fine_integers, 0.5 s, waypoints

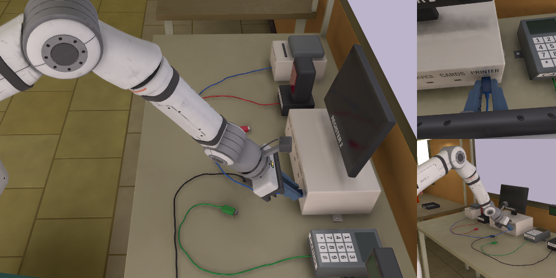R 775 260 54, 69 10 -71, 14 -99 0, 15. Camera 657 -320 814, -9 68 -73, 99 13 0
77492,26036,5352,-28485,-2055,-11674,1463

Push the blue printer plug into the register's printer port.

78208,26169,5338,-28398,-1864,-11902,21
